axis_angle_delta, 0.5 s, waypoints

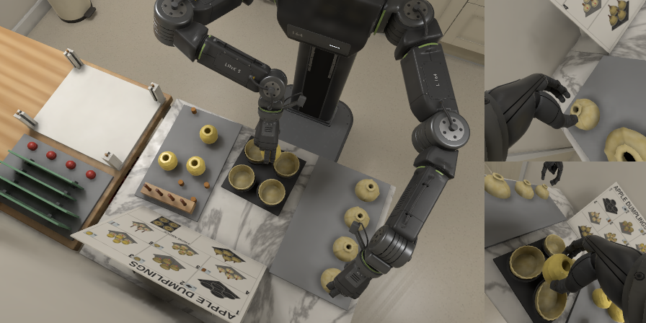R 465 5 116, -1 -1 -100, 96 29 -1, 50, tips 13 8 105, 20 71 106, 5 71 105, -9 35 47, -18 35 43. L 711 307 84, 0 0 -100, -94 34 0, 33, tips 12 -16 105, 20 -62 105, 5 -62 105, -8 -34 56, -18 -33 51. Base. Camera 839 145 1017, -31 -20 -93, -44 90 -5

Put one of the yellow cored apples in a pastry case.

right position: -0.7 4.9 -2.1; rotation: 0.10 -0.13 0.99 3.6; gripper: 3.5; thumb: 0.0 1.0 0.0; index: 0.0 -0.5 0.0; middle: 0.0 -0.7 -0.1; ring: 0.0 0.0 0.0; little: 0.0 0.0 0.0
left position: 0.0 0.0 0.0; gripper: 3.3; thumb: 0.0 0.0 0.0; index: 0.0 0.0 0.0; middle: 0.0 0.0 0.0; ring: 0.0 0.0 -0.1; little: 0.0 0.0 0.0
base: 0.0 0.0 0.0
